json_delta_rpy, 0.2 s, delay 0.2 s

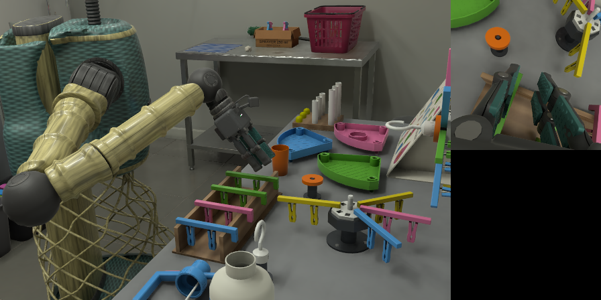R 547 -507 129, 58 -20 -79, -32 -95 1, 29. Camera 467 -1692 615, -1 93 -36, 100 -1 -5

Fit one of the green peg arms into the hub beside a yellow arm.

{"arm": {"position": {"x": -2.2, "y": 2.0, "z": -2.5}, "rotation": {"roll": 0.2, "pitch": -0.4, "yaw": -1.1}}}
